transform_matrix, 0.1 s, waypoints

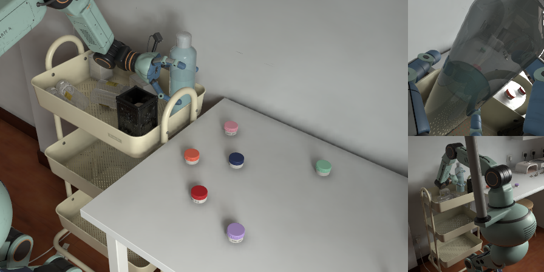R 566 -211 99, 14 -99 -6, -99 -14 3, 118, tips 0 -67 146, 58 34 146, -58 34 147. Base. Camera -433 -831 821, 69 37 -62, 52 -85 6
matrix: 0.041 -0.990 0.138 0.566 -0.055 -0.140 -0.989 -0.211 0.998 0.033 -0.061 0.099; gripper: 0.118; thumb: 0.000 -0.067 0.146; index: 0.058 0.034 0.146; middle: -0.058 0.034 0.147
base: 0.000 0.000 0.000

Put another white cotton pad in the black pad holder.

matrix: 0.041 -0.990 0.138 0.558 -0.055 -0.140 -0.989 -0.158 0.998 0.033 -0.060 0.119; thumb: 0.000 -0.068 0.146; index: 0.058 0.033 0.146; middle: -0.058 0.033 0.146
base: -0.001 0.000 0.000
